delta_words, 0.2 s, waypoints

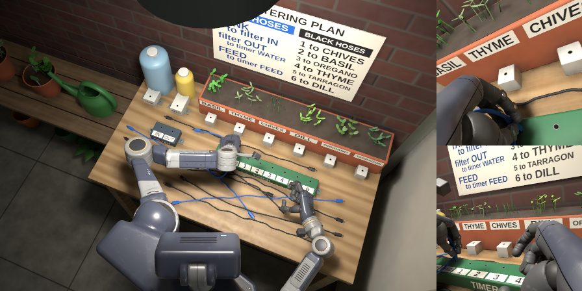R 221 1410 462, -67 52 53, 34 -43 84, 25, tips 16 19 106, 16 75 108, 7 43 74, -10 40 66, -21 39 60. L 48 1453 650, 10 99 3, -4 3 -100, 0, tips 15 -45 122, 25 -57 125, 3 -55 124, -10 -43 56, -22 -41 51. Base. Camera 2372, -1 91 42, 100 2 0

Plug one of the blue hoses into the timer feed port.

R up 1 away 1 open 1t500500500i500501499m500500500r500500500l500500500 L down 2 tipaway 0t505473485i496516493m502514492r500500500l500500500 B500499500
